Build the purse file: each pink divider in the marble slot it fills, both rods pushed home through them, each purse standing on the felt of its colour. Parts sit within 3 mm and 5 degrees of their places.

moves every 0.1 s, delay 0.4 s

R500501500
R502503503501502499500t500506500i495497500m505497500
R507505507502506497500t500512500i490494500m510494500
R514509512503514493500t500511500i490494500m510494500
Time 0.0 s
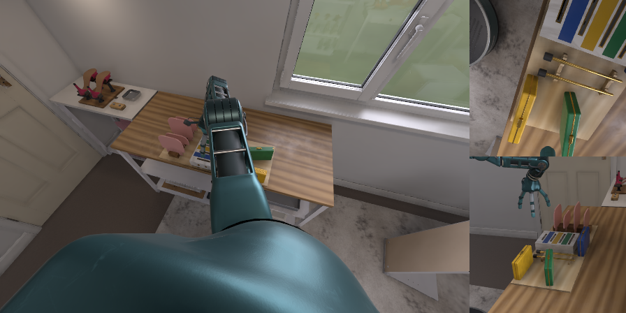C556 R478652370500600500546500589148t500416653i573542653m427542653e495575323

R522512517505521490500t500509500i491495500m509495500
R524513518506524490500t500506500i491495500m509495500e508525497
R521510515506522492500t500505500i491495500m509495500e508534494
R517509510505519493500t500505500i491495500m509495500e506529495
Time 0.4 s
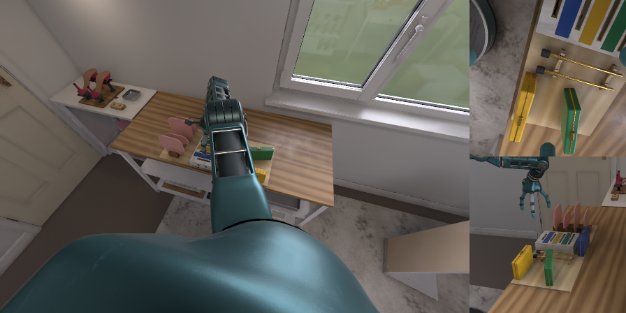C556 R481654372505600502554495584130t500427653i563537653m437537653e496578323

R517508509505520494500t500507500i491495500m509495500
R520508509505526494500t500508500i490494500m510494500
R523509508506531494500t500508500i490494500m510494500
R523509505506532495500t500508500i490494500m510494500
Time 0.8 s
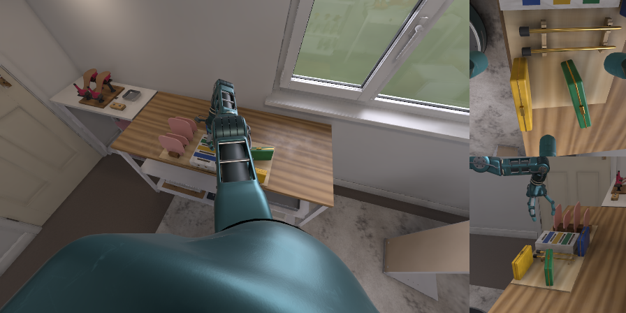C556 R491658378519598506576481562109t500434653i553531653m447531653e499590321

R521508501506533496500t500508500i490494500m510494500
R519507498506534498500t500508500i489494500m511494500
R516506496506533500500t500509500i489494500m511494500
R513505494506533502500t500512500i489493500m511493500
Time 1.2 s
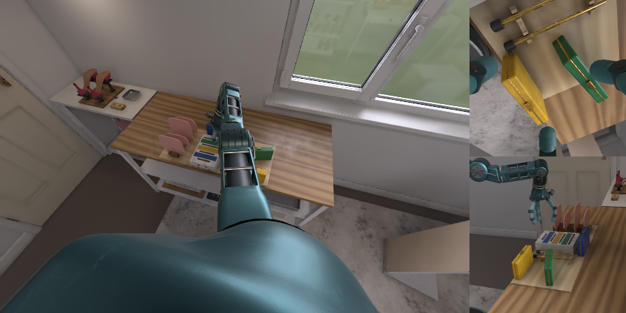C556 R500661381529596503593471524084t500444653i541524653m459524653e503599317

R510504492506533504500t500512500i489493500m511493500
R508503491507533506500t500513499i495497499m505497499
R506502490507533508500t500513499i494497499m506497499
R503500489507532510500t500513500
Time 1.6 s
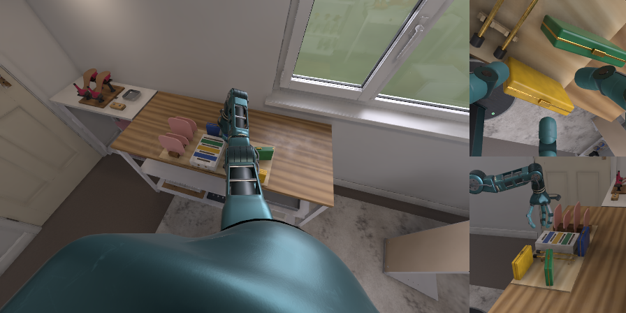C556 R507663379529596496592471475057t500456653i529517653m471516653e507611311

R501499489506530510500t500503499i494496498m506496498
R499498491505526510500t500499500i500500501m500500501
R498497493505520509500t500503500i500500501m500500501
R499497495504514507500t500512497i489494495m511494495
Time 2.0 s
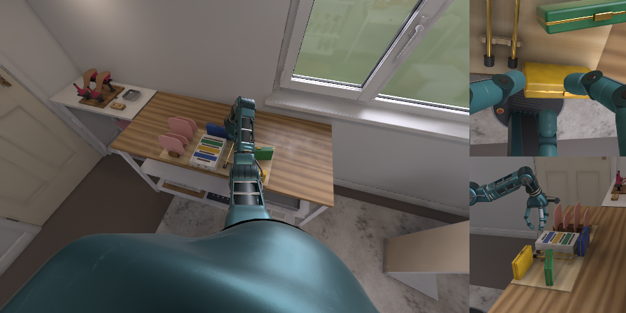C556 R509664375516599495572485432034t500472652i521512652m479512652e510623302

R499499497502508504500t500500501i499500500m501500500
R499500499501503502500t500500501i502501501m498501501
hold
hold
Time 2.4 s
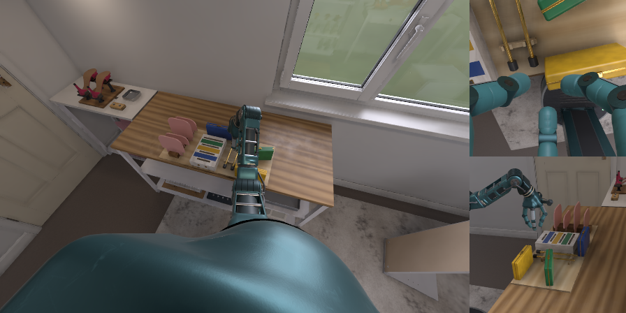C556 R508662372502600499549499413025t500477652i517510652m483510652e512629295

hold
hold
hold
R501502500
